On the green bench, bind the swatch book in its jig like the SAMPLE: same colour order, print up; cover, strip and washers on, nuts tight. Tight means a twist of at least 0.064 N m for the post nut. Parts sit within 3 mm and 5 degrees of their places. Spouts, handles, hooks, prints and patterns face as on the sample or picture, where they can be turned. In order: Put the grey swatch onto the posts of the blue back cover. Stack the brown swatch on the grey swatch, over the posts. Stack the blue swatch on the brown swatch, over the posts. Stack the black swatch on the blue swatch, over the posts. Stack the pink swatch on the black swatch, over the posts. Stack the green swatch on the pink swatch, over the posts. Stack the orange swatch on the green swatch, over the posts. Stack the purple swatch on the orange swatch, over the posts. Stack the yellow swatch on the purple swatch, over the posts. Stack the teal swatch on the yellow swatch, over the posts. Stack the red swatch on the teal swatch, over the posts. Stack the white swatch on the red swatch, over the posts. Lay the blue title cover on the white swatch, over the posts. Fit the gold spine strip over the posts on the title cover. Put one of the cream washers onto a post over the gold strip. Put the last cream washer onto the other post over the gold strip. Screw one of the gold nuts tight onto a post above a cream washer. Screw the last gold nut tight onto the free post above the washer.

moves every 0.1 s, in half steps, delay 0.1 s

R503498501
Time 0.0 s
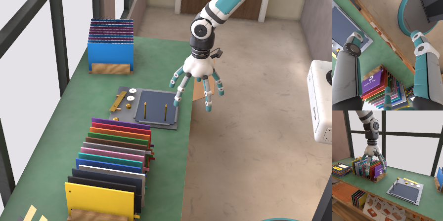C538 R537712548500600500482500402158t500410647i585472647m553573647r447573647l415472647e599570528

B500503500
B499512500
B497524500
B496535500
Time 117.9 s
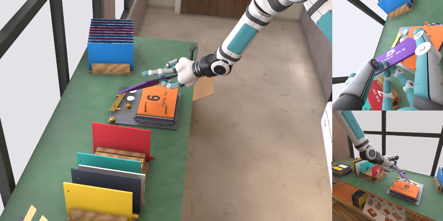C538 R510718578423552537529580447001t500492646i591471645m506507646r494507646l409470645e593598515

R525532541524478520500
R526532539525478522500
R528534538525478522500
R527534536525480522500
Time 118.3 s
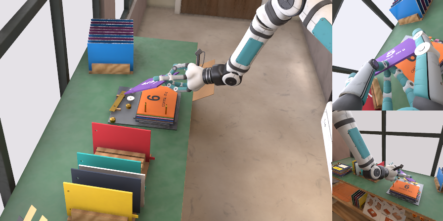C538 R515726587411534531524592468001t500492646i589471645m506507646r494507646l409470645e597614527

R528532533525480522500
R526532528525480522500
R525532526522482521500
R520530520522484519500
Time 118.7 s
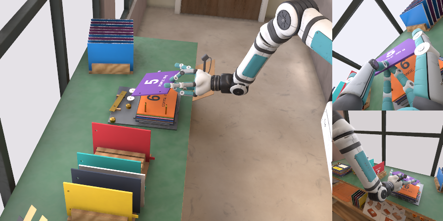C538 R520733595403515521512599489001t500492646i589471646m505507646r494507646l409470645e603635536

R515524513518486516500
R512518508514490511500
R510510502510494507500
R506504499506496504500
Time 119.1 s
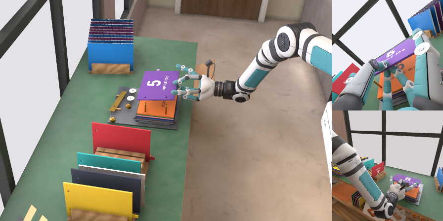C538 R524739598401501511502600503001t500492646i589471646m505507646r494507646l409470645e608653538

hold
R502498499
hold
hold
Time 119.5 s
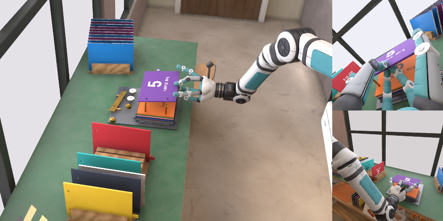C538 R524740598400500509500600505001t500492646i589471646m505507646r494507646l409470645e609656538

hold
hold
R500496496m488485488r514483485
hold
hold
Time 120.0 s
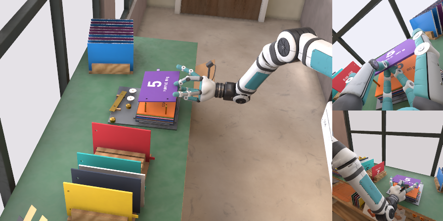C538 R524740598400500509500600505001t500492646i589471646m506507646r494507646l409470645e609656538

hold
R498508501500500511500
R496518502501500517500
R497526499499500513500
R499520498
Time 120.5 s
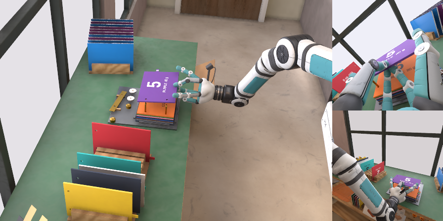C538 R524742598401494509494600505002t500492646i589471646m506507646r494507646l409470645e609663537

R503516497
R503510497
R502508499
R501510497
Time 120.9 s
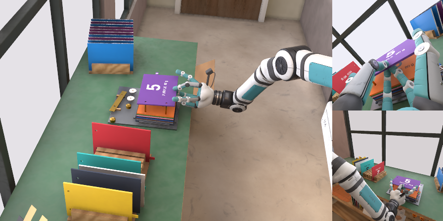C538 R523746598401491509492600505002t500492646i589471646m506507646r494507646l409470645e610671535

R501510497502500499500
R501510497
R502512499503500501500
R503514497
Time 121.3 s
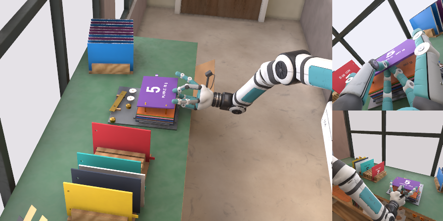C538 R523748598401492509492600506002t500492646i589471646m506507646r494507646l409470645e610674534

R501508497
R502504499502502499500
hold
R501500497
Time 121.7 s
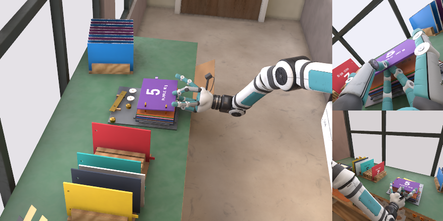C538 R523751598401492509492599507001t500492646i589471646m506507646r494506646l409470645e611678533

hold
hold
R503498497t500518488m491489491r511488489
R505500498t500506497m497496498r504496497
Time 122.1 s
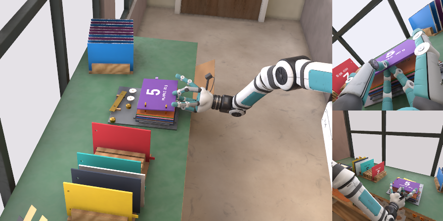C538 R523751598401492510493599507001t500492646i589471646m506507646r494506645l409470645e611678533

R514502496t500499500m500501500r499500500
R522506495r500501500
R534502487501502497500t500500499m501500500r500501500
R538496477499504492500t500500499m501500499r500501499
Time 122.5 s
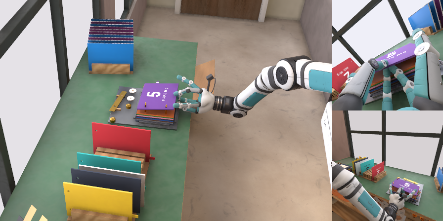C538 R525753598401492509493599507006t500489647i589471646m506509647r492507646l409470645e612678533

R518480466492504488500t500497500i507498496m501502500r499503500l494498496
R495470459485506485500i513496492l488496492
R481464454481508482500i518494488m501502500r500503501l484495489
R470460443477510478500t500499500i515495490l486496490
